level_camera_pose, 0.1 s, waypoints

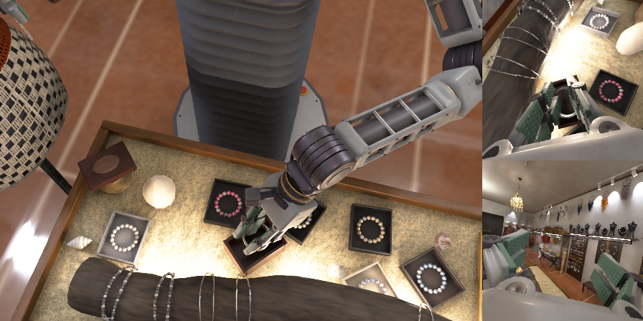R -210 360 414, 62 -26 -74, -74 12 -66, 112. L 26 791 228, -44 85 -29, -53 1 85, 25. Camera 1680, 0 90 44, 100 0 0
R448590353562474426426512434112 L506698307456585471447501585025

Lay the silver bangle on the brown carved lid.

L506697307456585471447501585027
